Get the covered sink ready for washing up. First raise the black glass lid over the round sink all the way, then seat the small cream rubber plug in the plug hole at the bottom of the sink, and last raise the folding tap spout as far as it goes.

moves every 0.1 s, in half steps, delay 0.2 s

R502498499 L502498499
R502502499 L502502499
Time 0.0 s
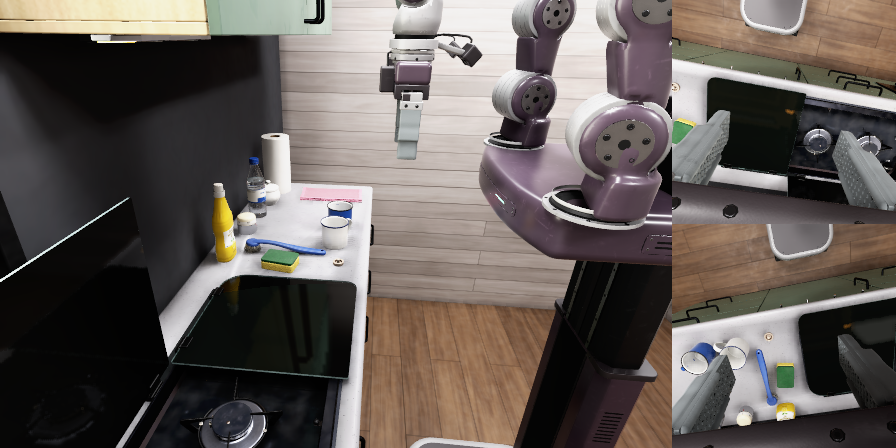C527 R541548470501600500489500401094e601455473 L531548406501600500488500401094e586455384

R502510499e500512500 L502512499e500512500
R500524500e500526500 L503524501e500526500
R500534500e503538501 L501534502e502538499
R502544499e500542500 L500544500e498542501
R503554501e496544500 L502554499e495544503
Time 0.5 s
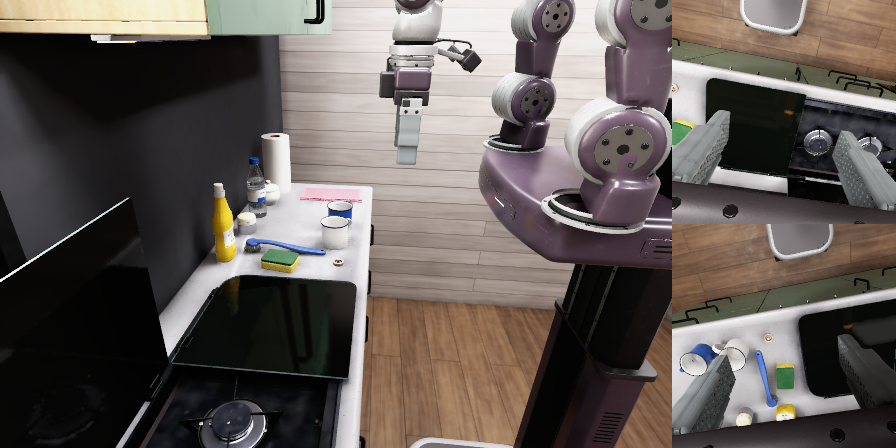C527 R541551470501600500489500401094e600460473 L531552406501600500488500401094e586460384

R503550501e496544500 L502550499e498544501
R502544499e498544501 L502544499e500544500
R502542499e500544500 L502542499e500544500
R502544499e500544500 L502544499e500544500
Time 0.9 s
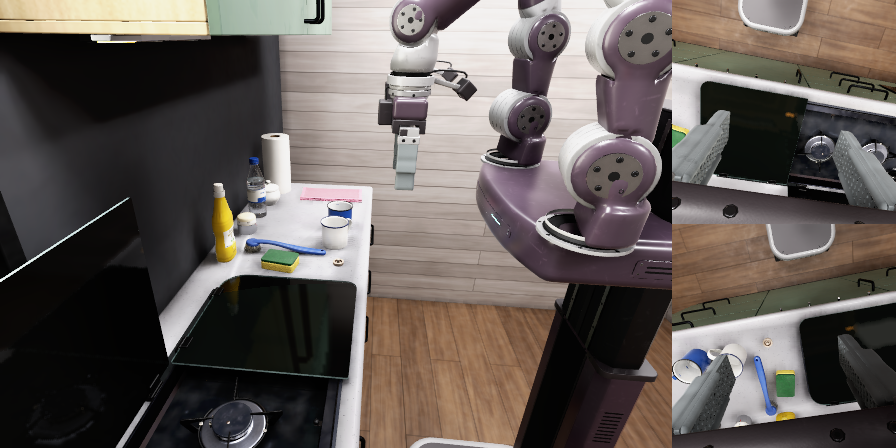C527 R541561470501600500489500401094e600467473 L531561406501600500488500401094e585467384

R503542501e500544500 L502542499e500544500
R502540499e502544499 L501538502e502542499
R500540500e502542499 L501538502e502542499
R500540500e500542500 L502540499e500542500
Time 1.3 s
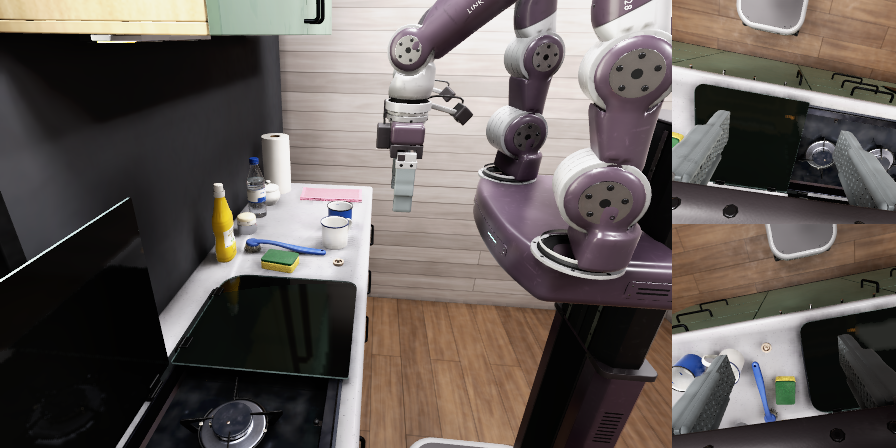C527 R541571470501600500489500401094e600478473 L531572406501600500488500401094e585478384

R502540499e500542500 L502542499e500542500
R502538499e503542501 L502540499e502542499
R503542501e500542500 L502542499e500544500
R503542501e500542500 L502540499e500544500
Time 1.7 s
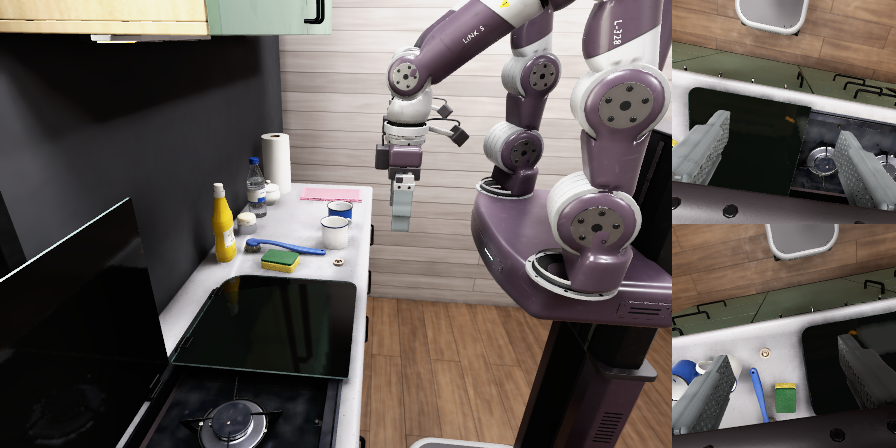C527 R541579470501600500489500401094e600485473 L531580406501600500488500401094e585485384

R502542499e500544500 L500540500e500542500
R500538500e503544501 L501538502e502542499
R500530500e507542500 L503532501e506542499
R502520499e507532500 L502520499e508532498
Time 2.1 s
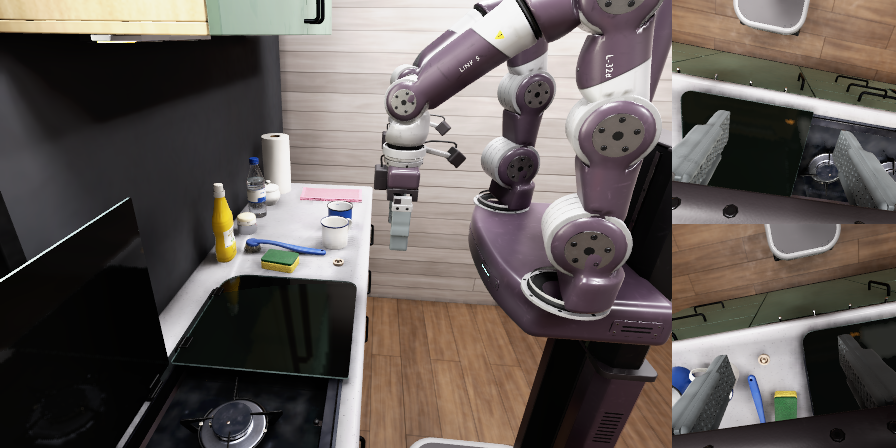C527 R541589470501600500489500401094e600496473 L531589406501600500488500401094e585496384

L502508499
hold
hold
hold
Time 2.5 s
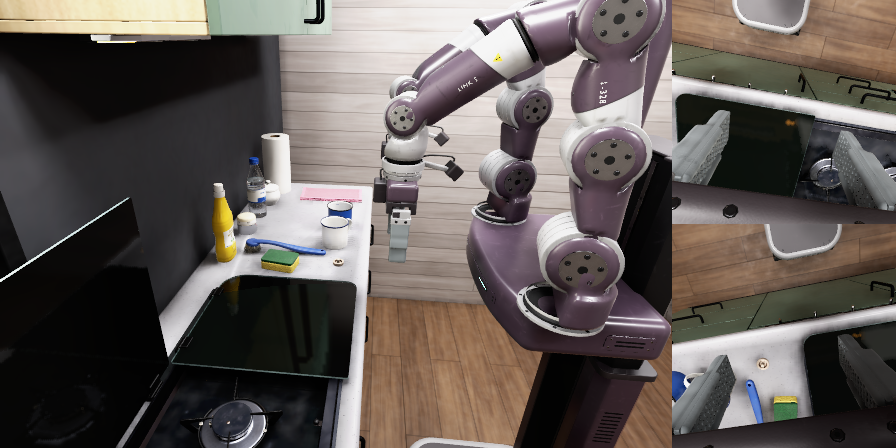C527 R541592470500600500489500401094e601500473 L531593406501600500488500401094e586500384

hold
R492516491500506507500 L500506496499510503497
R482534483499510517500 L498510489499520505493
R473546474496516524500 L495514484497528507500
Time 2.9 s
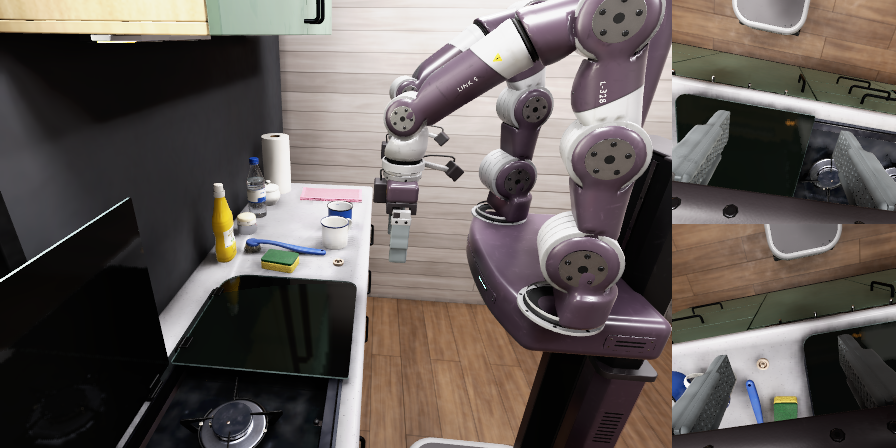C527 R541593470500600500489500401094e600500473 L531593406501600500488500401092e586500384

R467552468493520527500 L496516481495534508496
R465554465490522530500 L496518481495536508500
R465550465488522531500 L494518483495536508496
R466546462485520530500 L494516483494536506500
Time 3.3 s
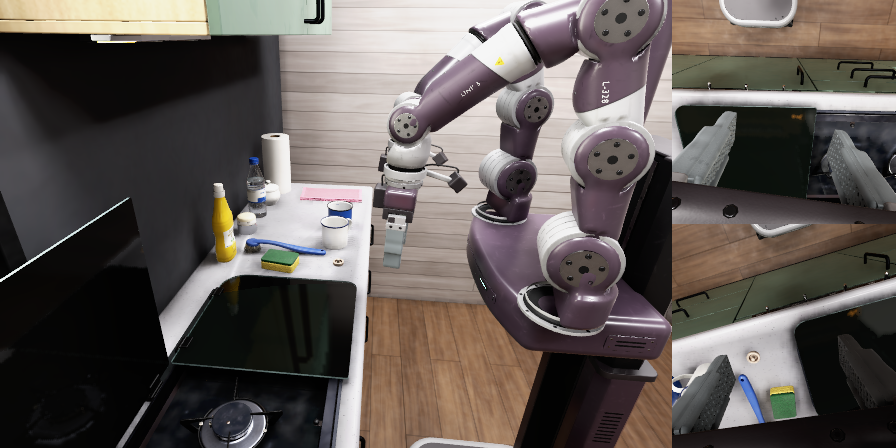C527 R535603464484599498477494403094e596501472 L530596403496600498467497406083e586500383

R466544460484520528500 L494516483492536507495
R467542461482520527500e460520484 L496518481492536507500
R468538459479520527500e463526485 L496518481491534505496e503504498
R471536456478518525500e461530482 L496516481491534505500e494500501
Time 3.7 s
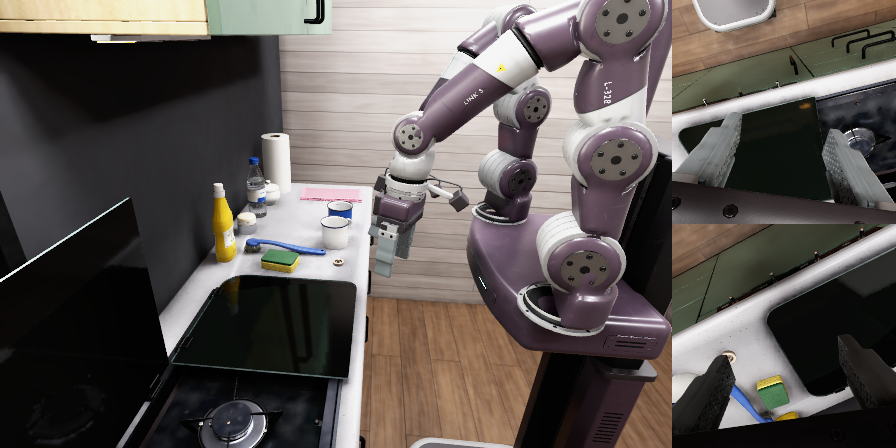C527 R528612458466594493467481408094e590503470 L528600400491600496446492416074e586500383

R473530455475518524500e453528477 L496516481490534503496
R476528456474518523500e448530475 L497518483490536503500
R477528458474516523500e451536473 L497518483489536502496e496502500
R480526459471514522500 L496516481489534502500
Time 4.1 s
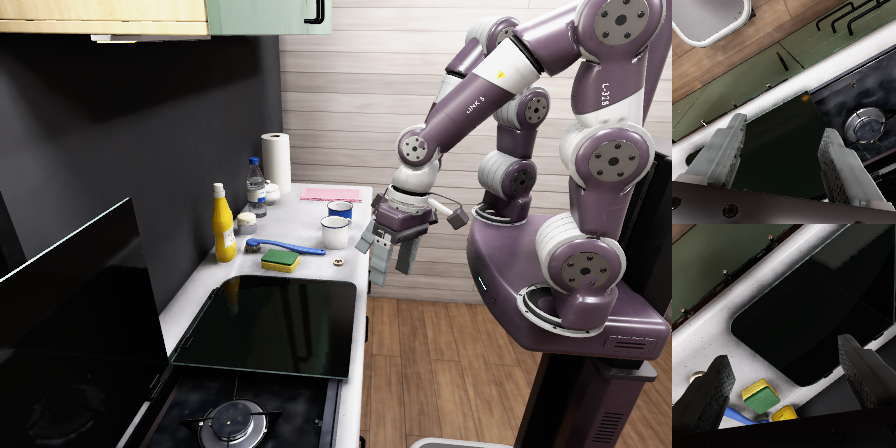C527 R521621448447584485458459419094e578510465 L527604396486599493425485436066e584501383

R481522457470514520500 L496516481488534500496
R484520458469514519500 L497516483488534500500
R487520459467512520500 L497516483488534500496
R490520460466512518500 L499516482487534498500
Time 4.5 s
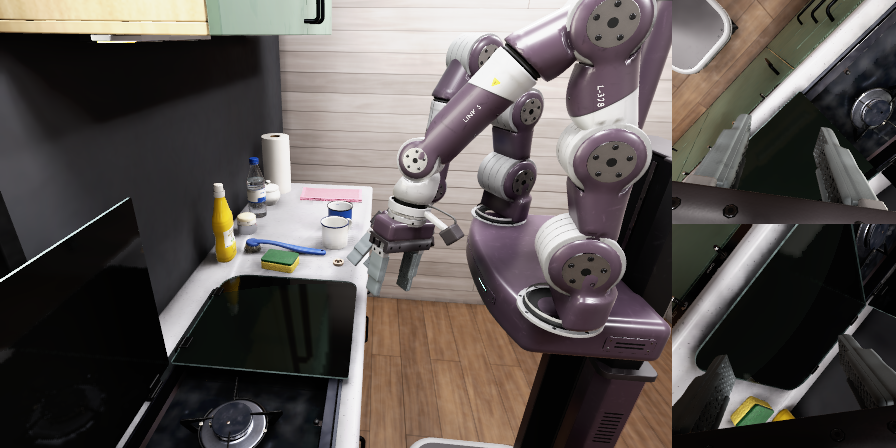C527 R517626440434571476458438434094e569519459 L526608392484598489411481458058e582502384

R491520459465510516500 L497516483487534498496
R494522459465508516500 L497516483488534496500
R497524460465506516500 L499516482488534496496
R500528461466506513500 L499516482487534494500
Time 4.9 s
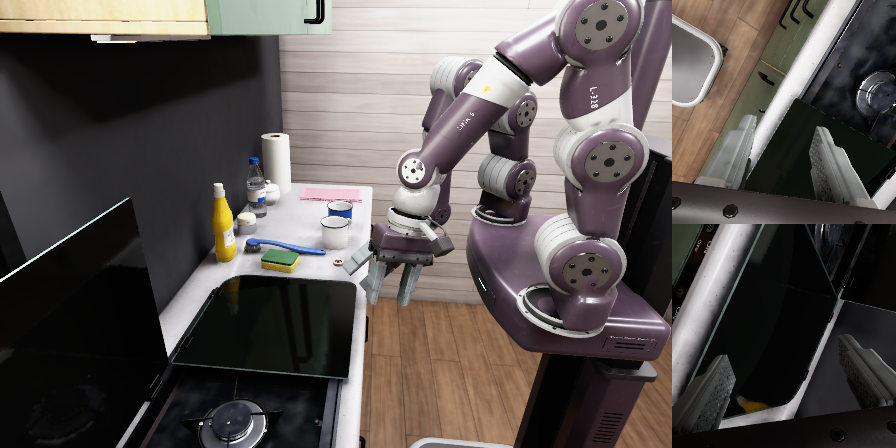C527 R514630432425558468460422451094e563527453 L525611389482597486404479480050e580502384

R501532462465504512500 L499516482487534494495
R503532470468502510500 L497516483487534494500
R505526478476502507500 L499516482489534493496
R506514487486502504500 L499516482489534493500
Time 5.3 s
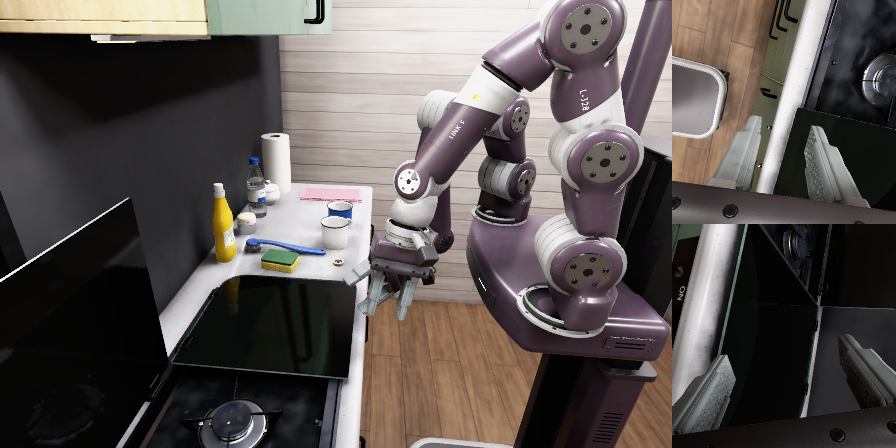C527 R514637423418540459467409476094e555547444 L524615384482597482402484510041e575504385

R504504495 L499516482488532491496
L499516482488532491500
L500516484489532490497
L499514487490528492500
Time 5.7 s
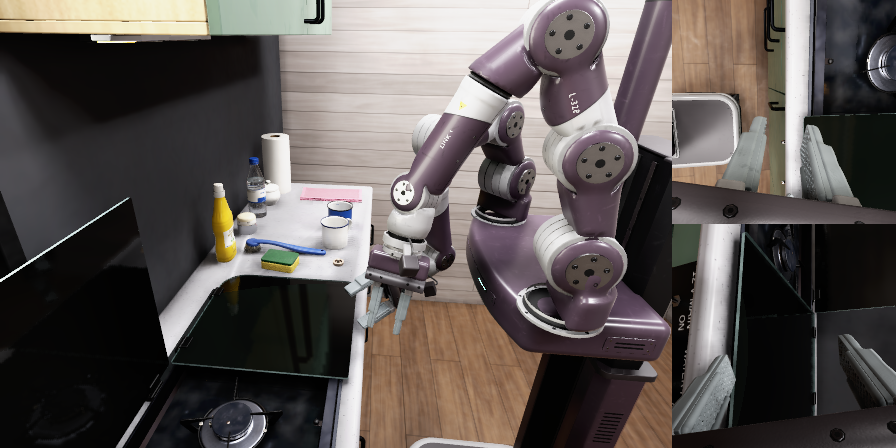C527 R514640421417534457469406485094e555552442 L524619381483596479406491532033e571505385

L500510488491522493500
L500506493495512496500
hold
L503498501
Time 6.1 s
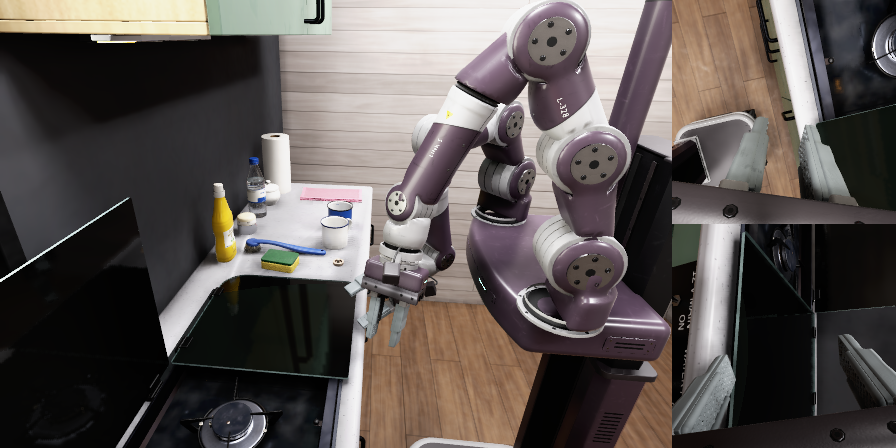C527 R514640421417534457469406484094e555552442 L523623377485596475415500552030e566507385

hold
hold
hold
L503496501
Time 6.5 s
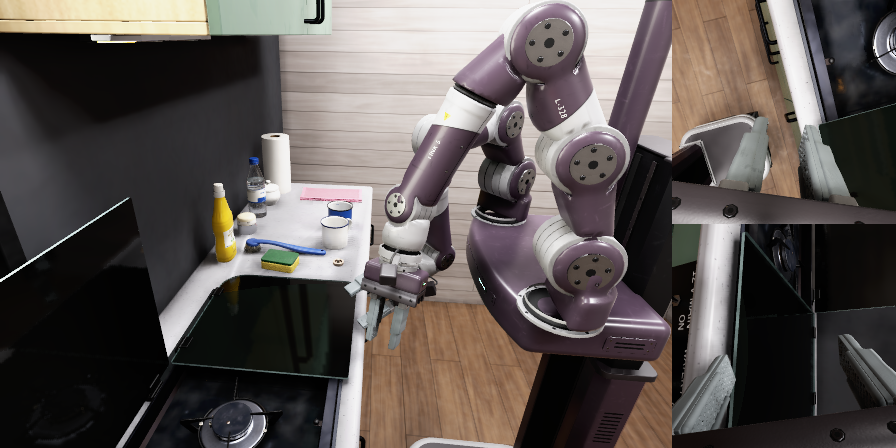C527 R514640421417534457469406484094e555552442 L523623377485596475415500552030e566507385

R503498501 L504496502
hold
hold
hold
R503500501
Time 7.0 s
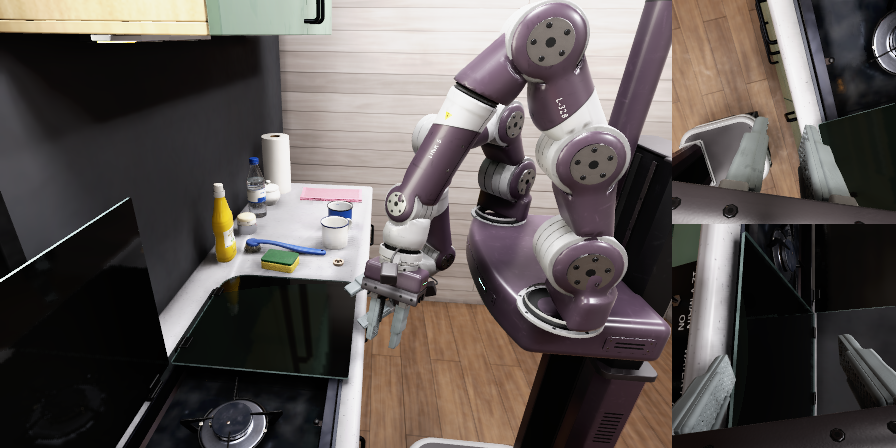C527 R514640421417534457469406484094e555552442 L523622377485596475415500552030e566507385

R503504501
R501508502
R501508502 L503498501
R503508501
R503508501
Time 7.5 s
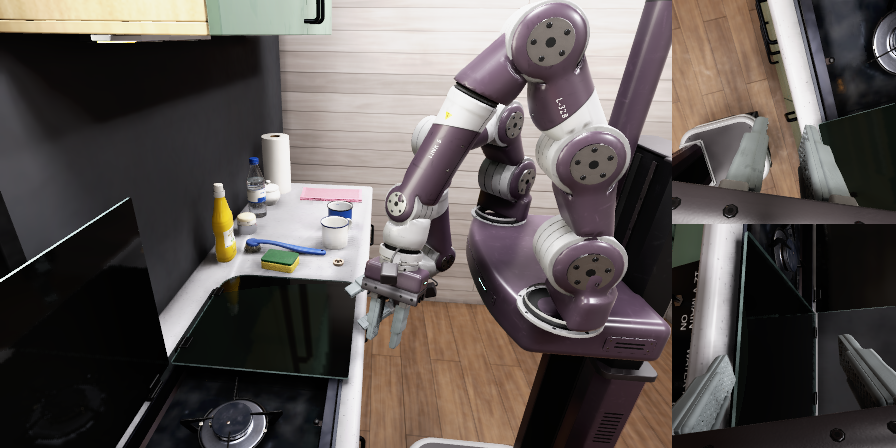C527 R514641421417534457469406484094e554553442 L523622377485596475415500552030e566507385

R503510501
R503510501
R503510501
R501498502
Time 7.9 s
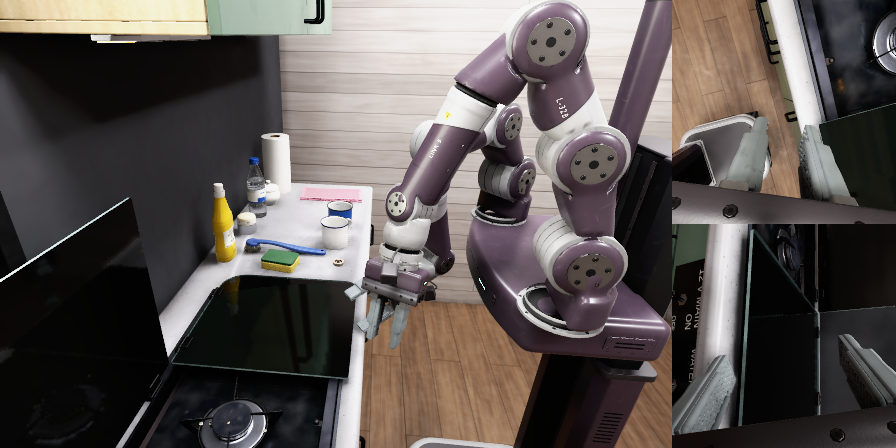C527 R514643421417534457470406484093e554556441 L523622377485596475415500552030e567507385

hold
hold
hold
hold
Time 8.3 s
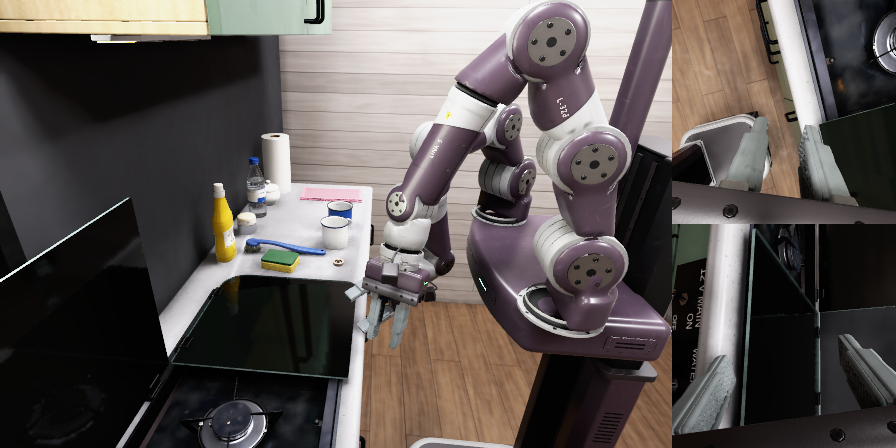C527 R514643421417534457469406484094e554555441 L523622377485596475415500552030e567507385

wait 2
R496498500
R492498502
R489498502
R491498501
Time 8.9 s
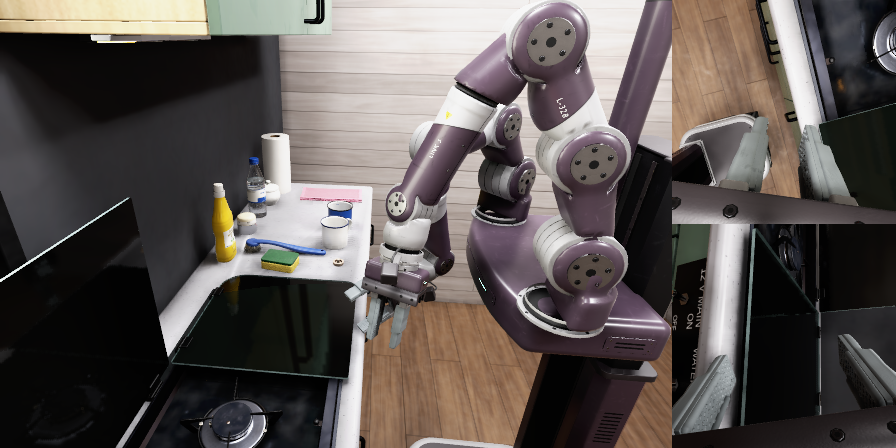C527 R513643421417534457469406484094e553555442 L523622377485596475415500552030e567507385

R489498502
R492498502
R492498502
R488498503501500502500
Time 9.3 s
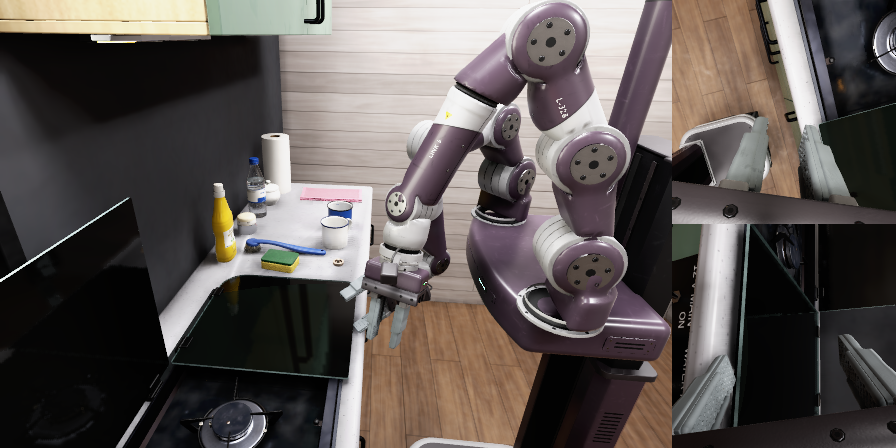C527 R511643421417534456469406484094e552555443 L523622377485596475415500552030e567507385

R483498503
R499500503500500500500
R501498502499500503500
hold
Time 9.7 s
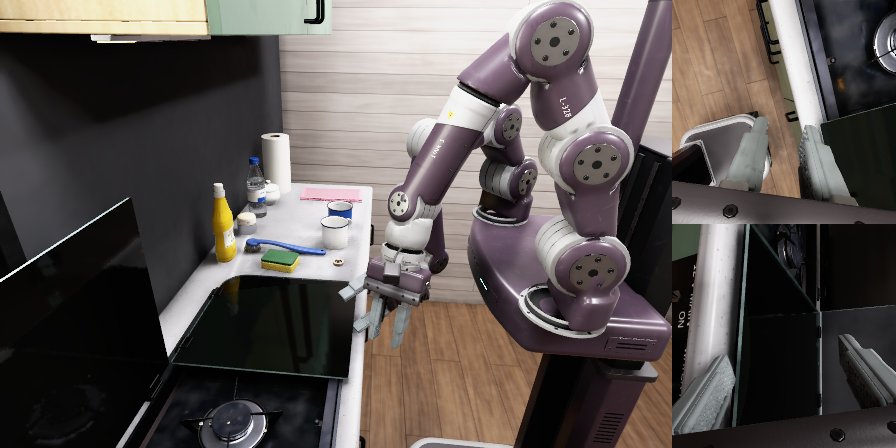C527 R511643421418536456468407485094e552554444 L524622377485596475415500552030e567507385

hold
hold
R498500501
R497496502502500503500
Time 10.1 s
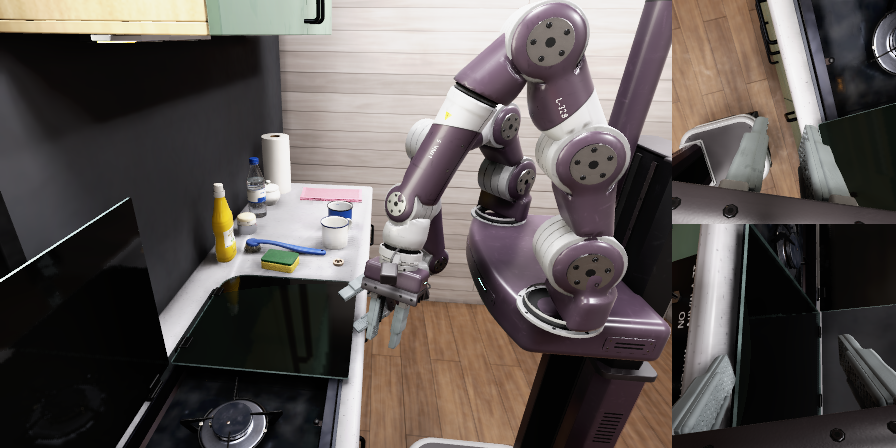C527 R511643421417535456468406485094e552555444 L523622377485596475415500552030e566507385

R489490502
R481480504
R477464504
R477450504500502507500
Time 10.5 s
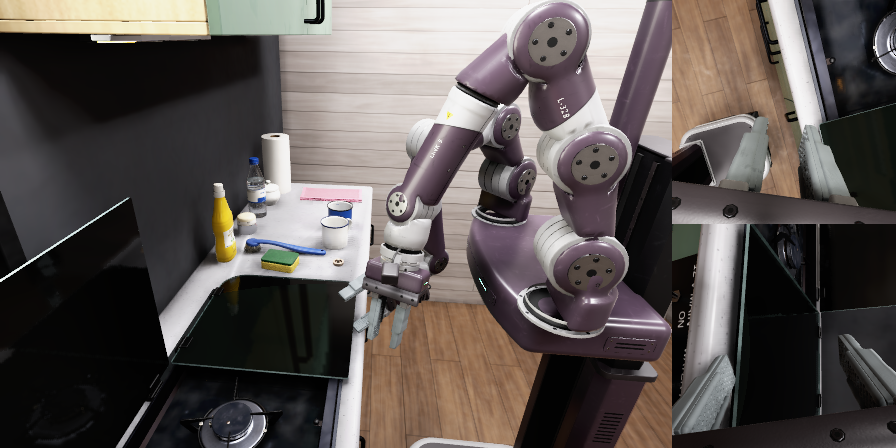C527 R511643421418536456468407484094e552553444 L524622377485596475415500552030e567507385

R480438502498504513500
R482426501497504518500
R482416501495502519500
R479406503494502517500
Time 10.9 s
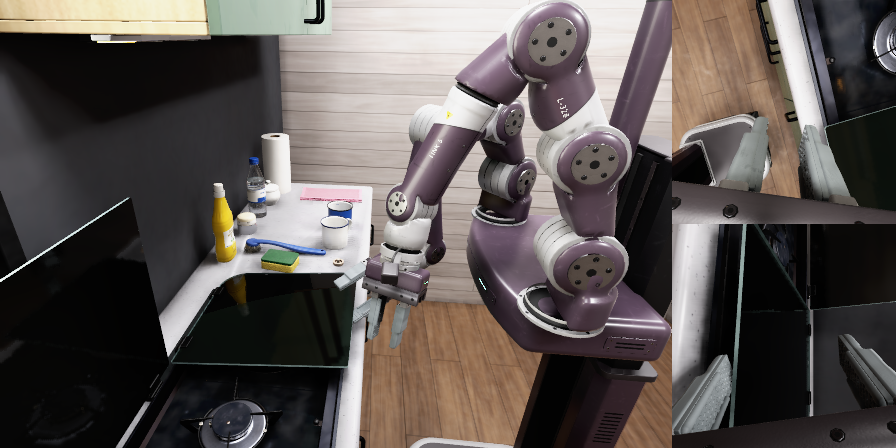C527 R508634422416533458470406485094e555545446 L524622377485596475415500552030e567507385

R473398505494504517500
R468394505494504517500
R462392507494504517500
R456396508494506517500
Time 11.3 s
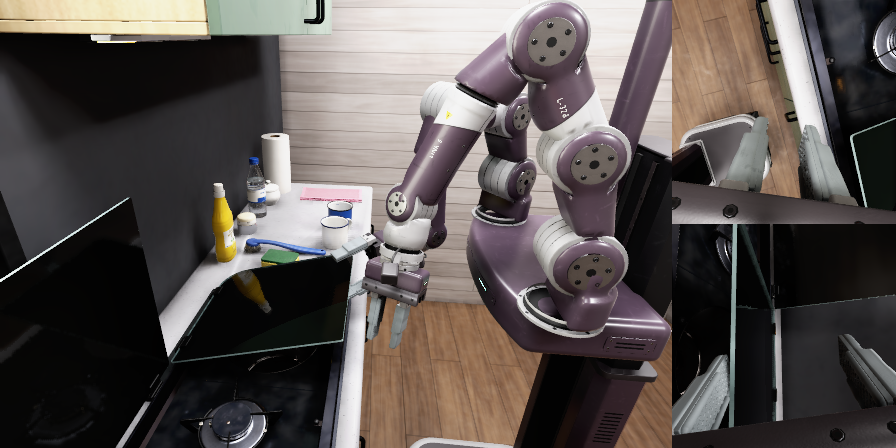C527 R504616423412523459479403489094e562532451 L523622377485596475415500552030e566507385

R449398508492506519500
R442402509492506519500
R436406510494508517500
R432412511494508517500
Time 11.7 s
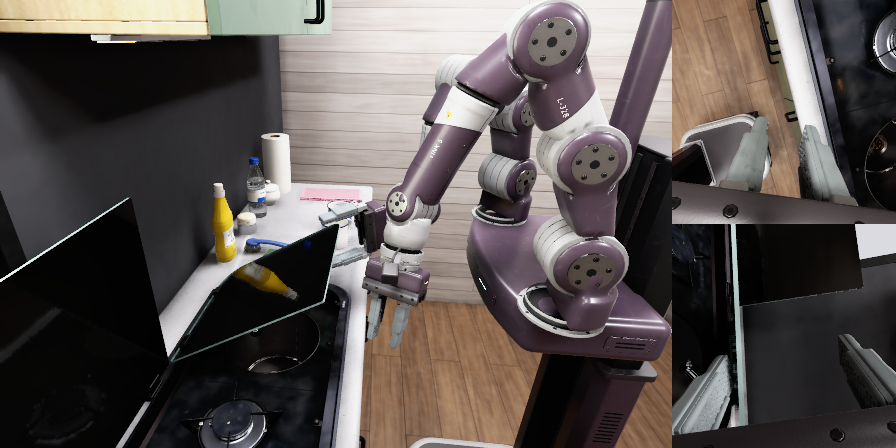C527 R495596425409513461488401494094e568522457 L524622377485596475415500552030e567507385

R427416511494508517500
R423422511496508516500
R420432511497506511500
R418440512499506505500
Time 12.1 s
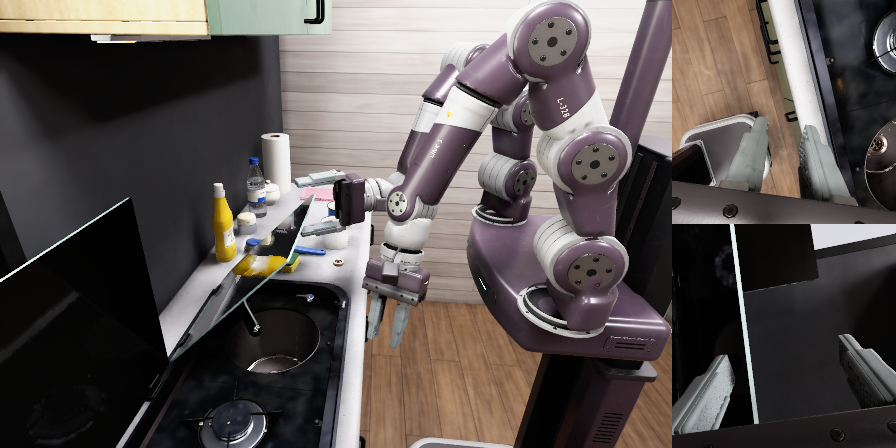C527 R481579427406502466498400498094e568519459 L524622377485596475415500552030e567507385

R416446511499508503500
R414450512499508503500
R414460512501506502500
R416466511501506502500
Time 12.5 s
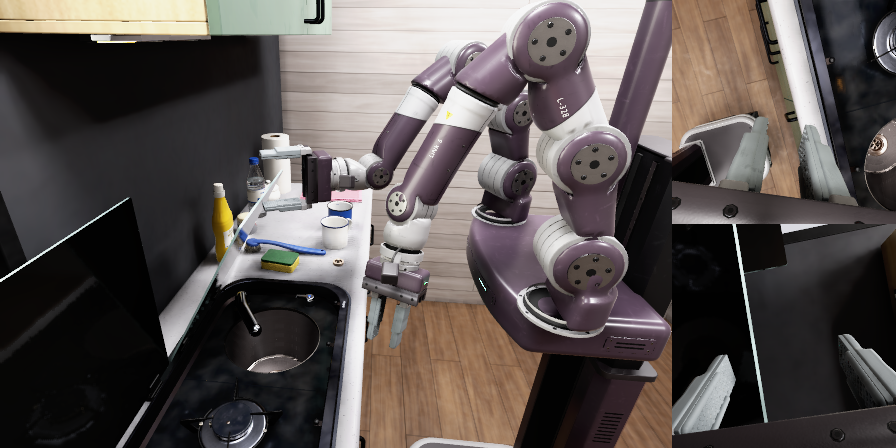C527 R463568428404500471501400499094e564519461 L523622377485596475415500552030e567507385

R423474511501506502500
R433482510498506501500
R442488509
R451492508500504500500
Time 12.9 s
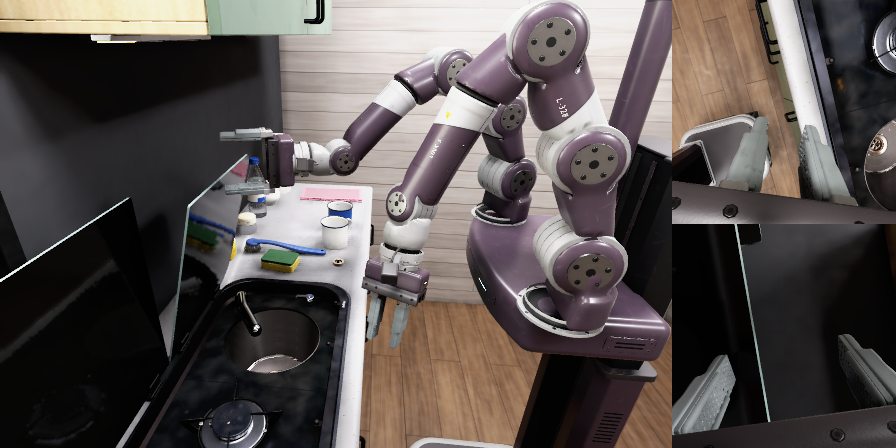C527 R445561430403499475501400499094e556524460 L523622377485596475415500552030e567507385

R457494507
R468498505
R485500502
R498500501
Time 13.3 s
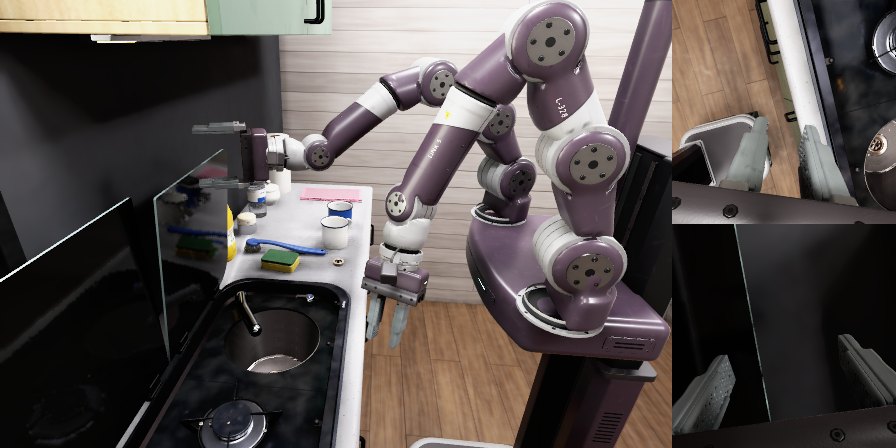C527 R434559432403499477501400499094e550528460 L523622377485596475415500552030e567506385

hold
hold
hold
hold
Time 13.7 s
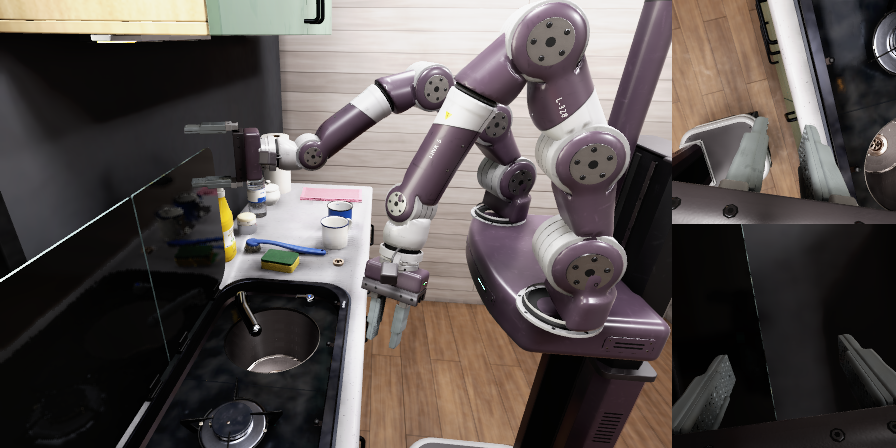C527 R433560432403499477501400499094e550529460 L523622377485596475415500552030e567506385

R498500501500502500500
R497500502
R492498502
R492498502
R492500502
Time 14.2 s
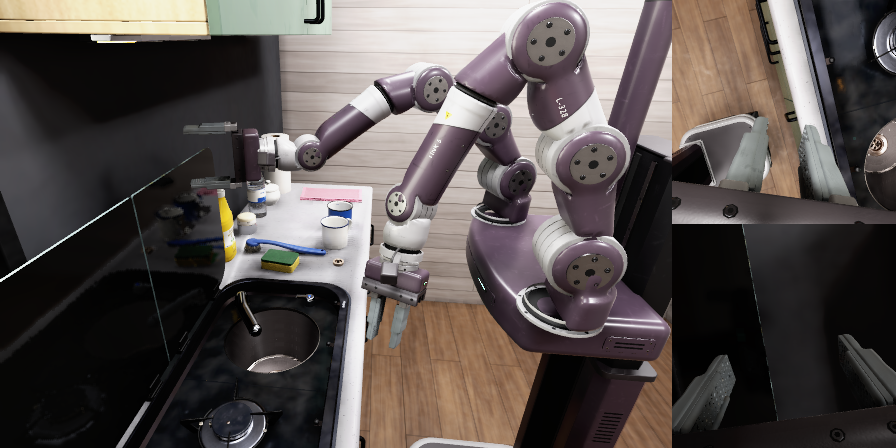C527 R432560432403499478501400499094e549529460 L523622377485596475415500552030e567506385

R492500502
R490500503
R491498505500502500500
R493498504
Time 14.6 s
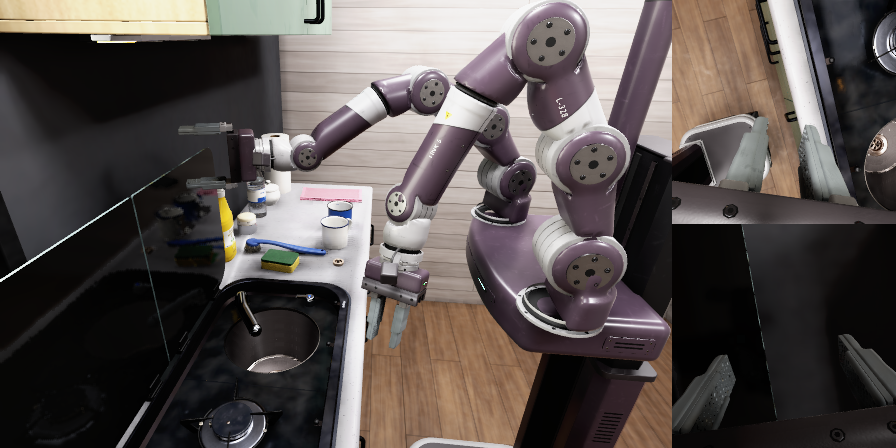C527 R429560432403499478501400499094e547531460 L523622377485596475415500552030e567506385

R492500502
R492500502
R490498503
R486500504
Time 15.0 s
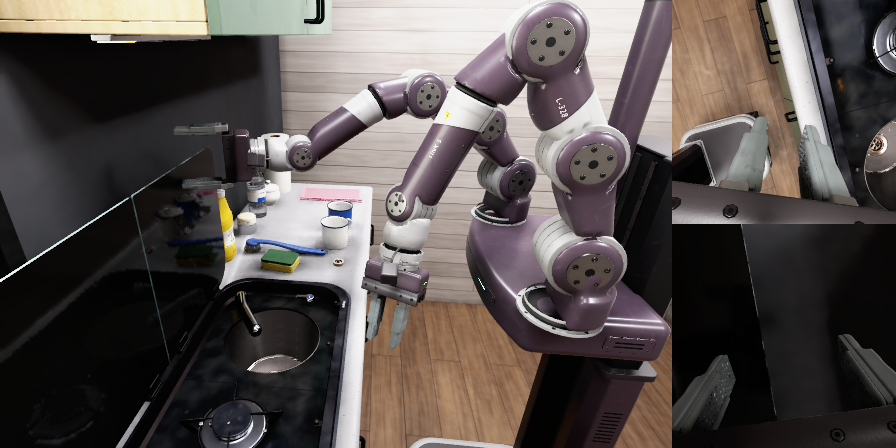C527 R428561433402500478501400499094e546533460 L524622377485596475415500552030e567506385

R498500501
hold
R500500500
hold
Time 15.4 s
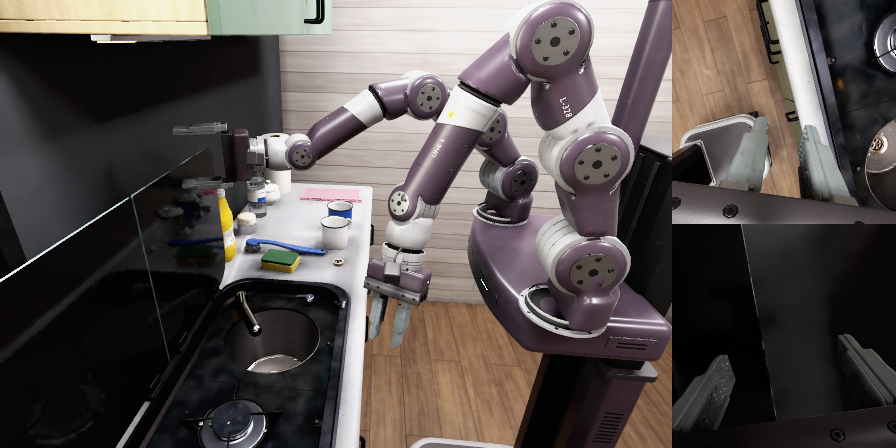C527 R428561433402500478500400499094e546533460 L524622377485596475415500552030e567507385

R498498501
hold
R510498505498500501500
R536498509
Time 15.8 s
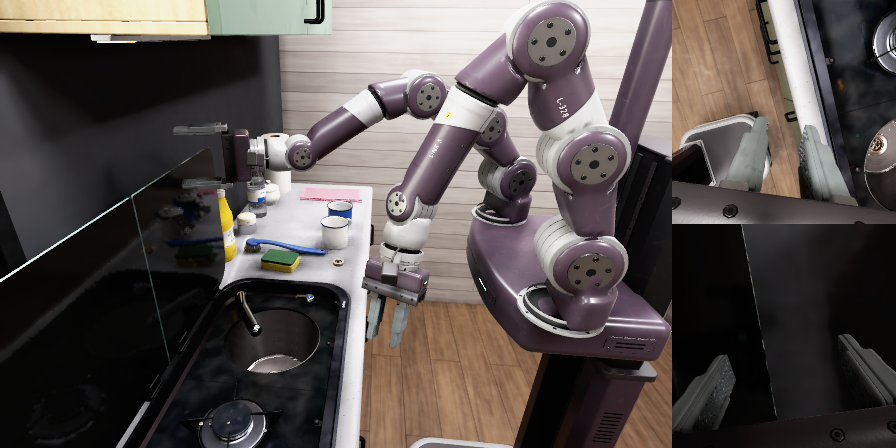C527 R428561433402500479500400499094e546533460 L524622377485596475415500552030e567507385

R565498519499500498500
R590498532
R597500549501504497500
R594504563501508497500
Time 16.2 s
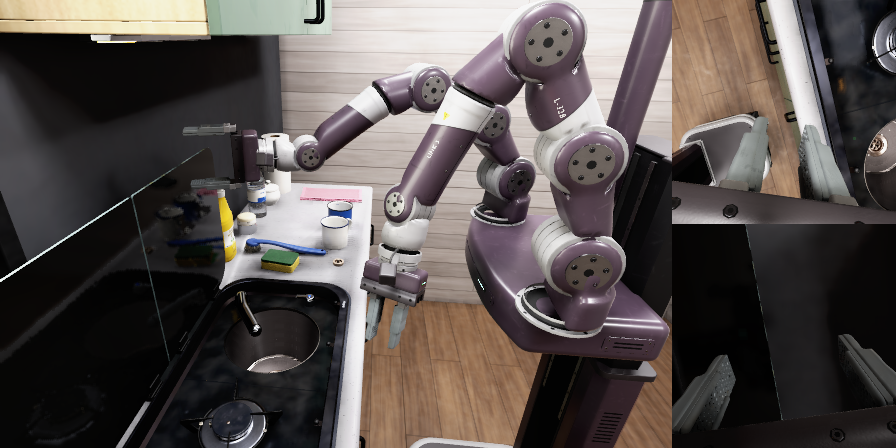C527 R436561436402501479499400500094e554525462 L523622377485596475415500552030e567506385

R587506571501510497500 L498500515500506500500
R583506576501512497500 L492500542500516500500
R581506580501514497500 L488502570500528500500
R579506585501516497500 L486504590500536500500
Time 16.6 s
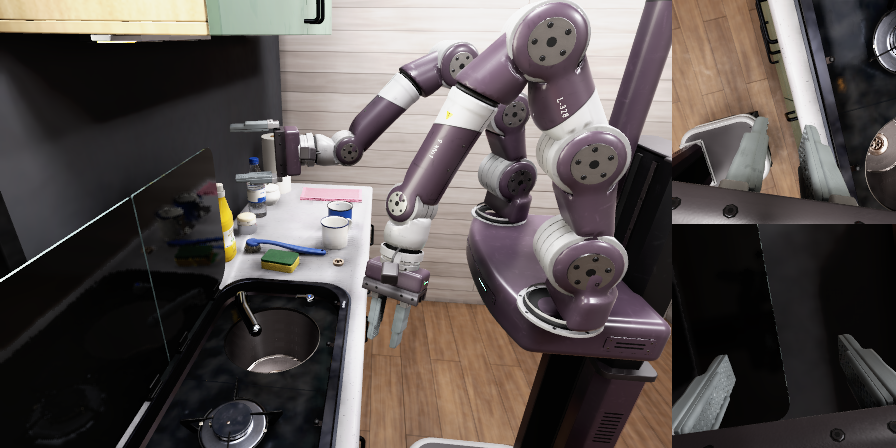C527 R453562447402502483498400500094e564518466 L523622378485596475415500553030e566507386

R576506587499516498500 L487504599500538500500
R575506590499518498500 L486504602501540502500
R573506591499520498500 L485504600501540502500
R572506592501522497500 L485504600503540501500
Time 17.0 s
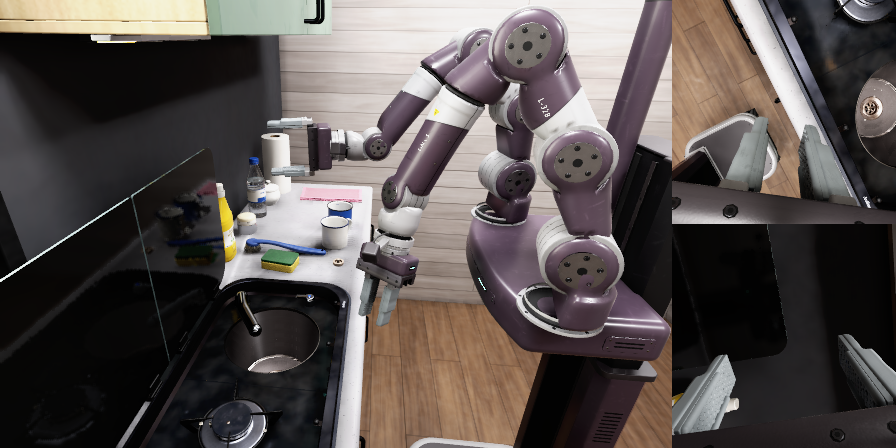C527 R471563466400504494496400500094e579511473 L520623398479596479432501573030e565509395

R572506592501524497500e539480514 L485504600502540499500e494508525
R570506593499526498500e529478513 L485504600502540499500e492518542
R569506596499526498500e528484511 L485506600501540502500
R568506597499528498500e531492509 L485506600501540502500
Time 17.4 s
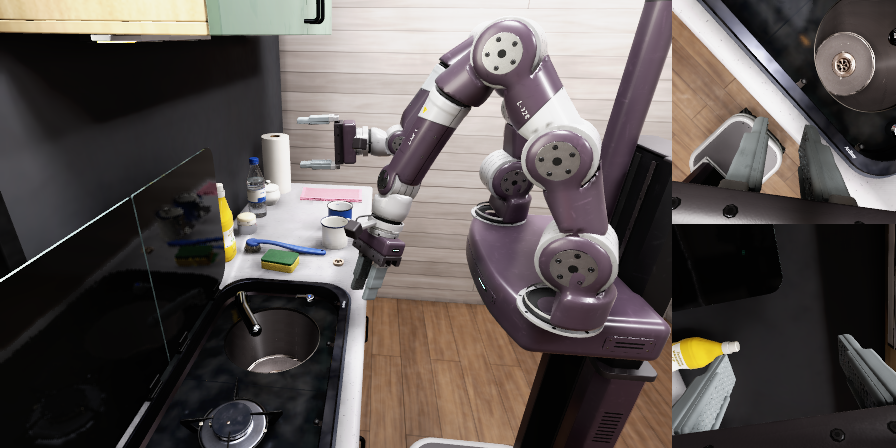C527 R485565485401505509495400501094e587507476 L517624418474596486456501590030e563512404

R569508599501530497500e528494509 L486504602503540501500e496512528
R569506599502532499500 L486502602502540499500e493526539
R566504598500532500500 L487504599502540499500e490526538
R566504598499532498500 L485504600503540501500e490528541
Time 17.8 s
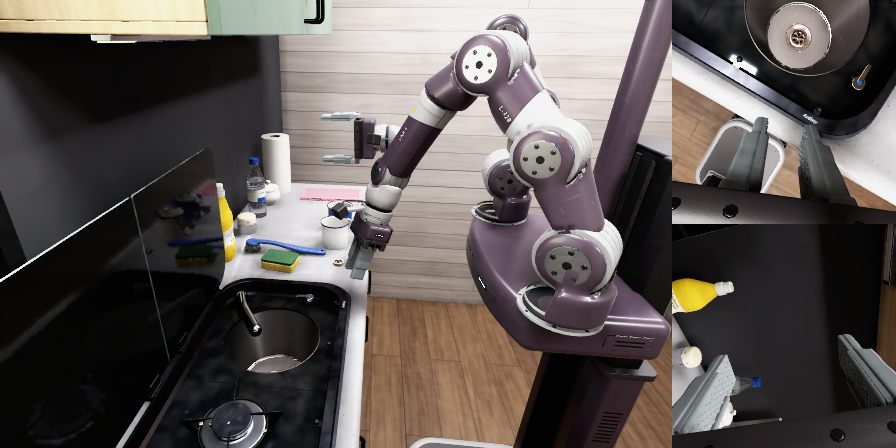C527 R499567505404507528494400502094e593506478 L514626439471596494482500598030e561517413

R567506600499534498500 L485504600501540502500e490530541
R567506600499534498500 L487504599501540502500e487534540
R567504600500534500500 L487504599503540501500e490536541
R566504598500532500500 L487504599503542501500e485542542
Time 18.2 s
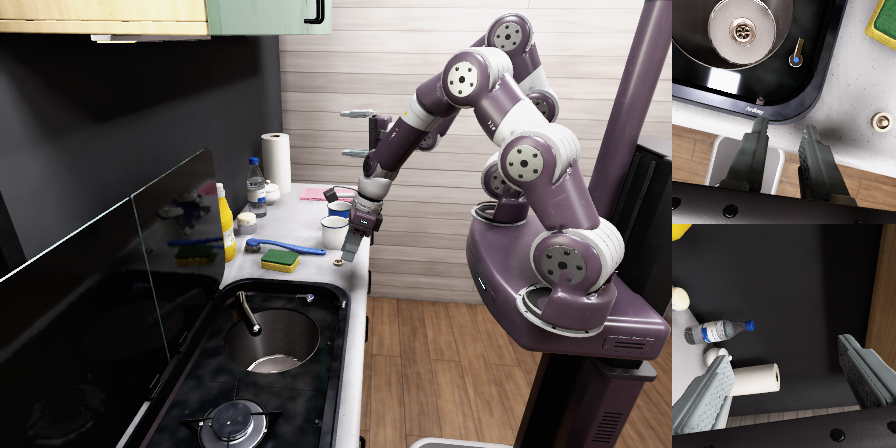C527 R512568526413508548494400504094e596506480 L511627460471596502510501599030e559523422

R560504588500530500500 L485510595503538501500e485546542
R549504571499526498500 L488522589503534501500e483554545
R535502547499518498500 L490534576501526502500
R520500521500510500500 L491546559501518502500
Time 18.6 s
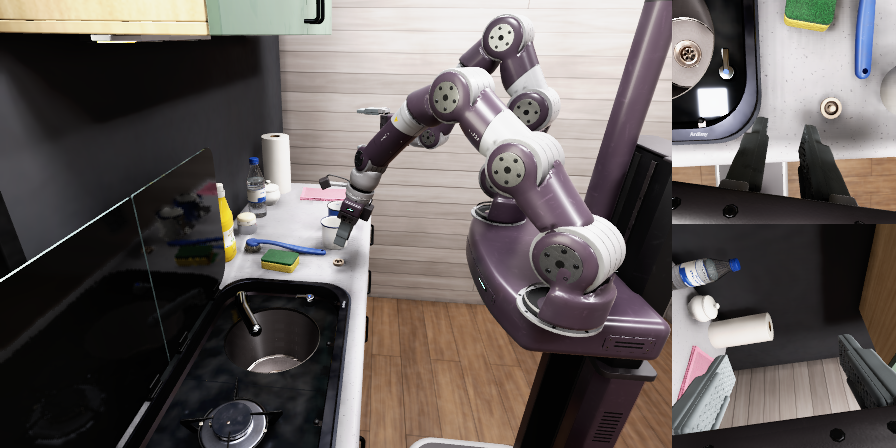C527 R524569546424508565494400506094e596506483 L508629480473596510537500593030e556533431

R508498505 L494552541503510501500
L496554528
L496550521503502501500
L499548517
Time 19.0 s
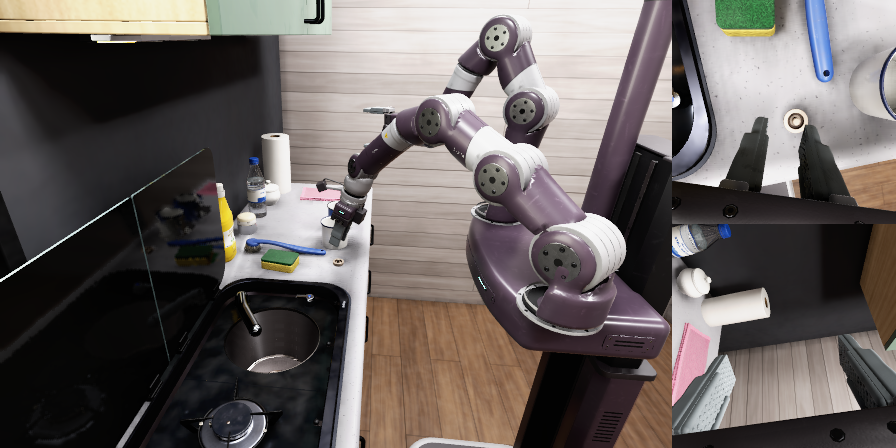C527 R527570550428509569494400507094e595506484 L506638491474596513547501588030e554542437

L498536513
L499518505
hold
hold
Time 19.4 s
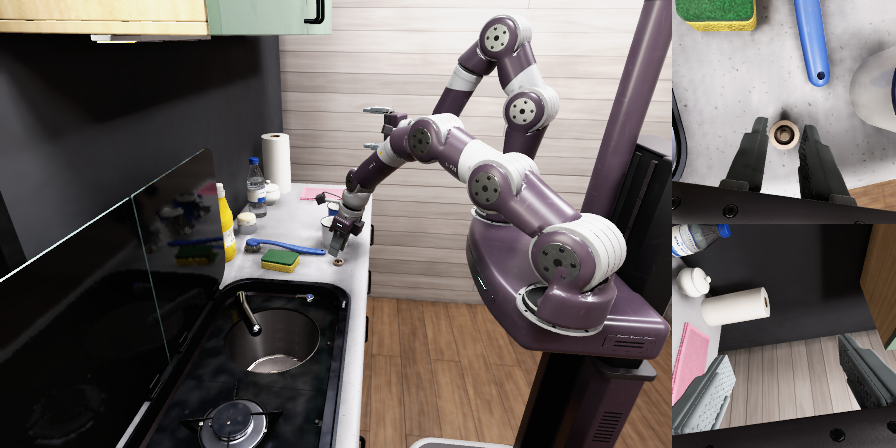C527 R527570550429509570494400507094e595506484 L505649496475596514548500588030e552552441

hold
L503498498
hold
R502498496
